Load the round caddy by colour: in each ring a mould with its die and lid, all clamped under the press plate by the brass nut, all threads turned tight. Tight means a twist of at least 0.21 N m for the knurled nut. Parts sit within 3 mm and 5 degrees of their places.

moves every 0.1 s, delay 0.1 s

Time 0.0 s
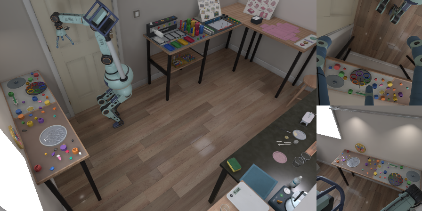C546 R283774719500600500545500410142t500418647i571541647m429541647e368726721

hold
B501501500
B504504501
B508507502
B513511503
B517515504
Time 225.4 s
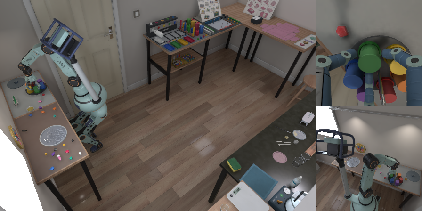C546 R221840633500600500407500536055t500465646i531518646m469518646e293729630

R477474489
R464485485
R454496486
R450503498
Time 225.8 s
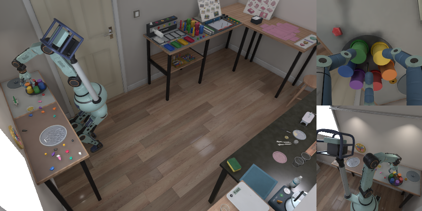C546 R212830629500600500407500536055t500465647i531518647m469517646e290730629

R451505512
R455505525
R458505532
R460505536
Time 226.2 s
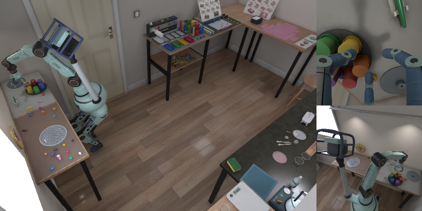C546 R191831633501600500407501536055t500465647i531518647m469517646e272737631

R461505537
R462505538
R463506537
R464507537
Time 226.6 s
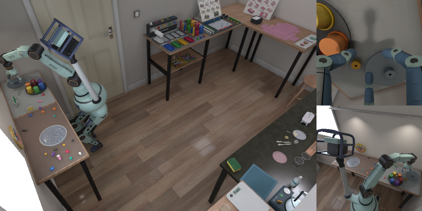C546 R174833649501600499407501536055t500465647i531518647m469517646e256747637

R465509535
R470514529
R477518523
R486518514
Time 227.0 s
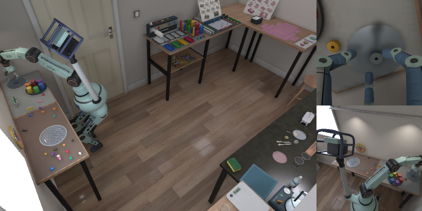C546 R159838664501600499407501536055t500465647i531518647m469517646e243762646

R493515507
R497510502
R499505500
hold
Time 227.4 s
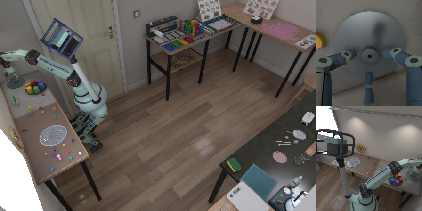C546 R155844668500600499407500536055t500465647i531518647m469517646e238768649

hold
hold
R500505500t500506500i495497500m504498501
R500510500
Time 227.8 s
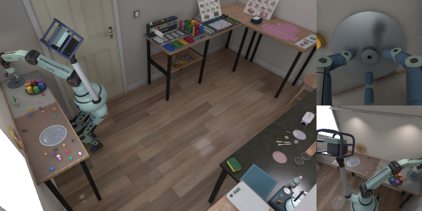C546 R155845668500600500407500536055t500465647i531518647m469517646e238768649

R500512499t500506500i495497500m504498500
R500512499t500506500i495497500m505497500
R500509500t500506500i495497500m505497500
Rt500506500i495497500m505497500
